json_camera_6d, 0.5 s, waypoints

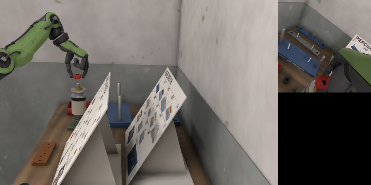R -238 -70 1458, -3 97 25, 100 2 8, 18, tips 16 23 124, 15 67 126, 6 45 63, -10 43 56. Base. Camera 518, 3 -97 -25
{"arm": {"position": [-0.238, -0.070, 1.458], "rotation": [-0.070, -0.254, 0.965, 0.997, 0.016, 0.077], "gripper": 0.018, "thumb": [0.016, 0.023, 0.124], "index": [0.015, 0.067, 0.126], "middle": [0.006, 0.045, 0.063], "ring": [-0.010, 0.043, 0.056]}, "base": [0.000, 0.000, 0.000]}

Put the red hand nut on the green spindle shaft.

{"arm": {"position": [-0.233, -0.059, 1.448], "rotation": [-0.012, -0.254, 0.967, 0.999, 0.030, 0.020], "gripper": 0.003, "thumb": [0.016, 0.038, 0.121], "index": [0.017, 0.053, 0.122], "middle": [0.006, 0.045, 0.063], "ring": [-0.010, 0.043, 0.056]}, "base": [0.000, 0.000, 0.000]}
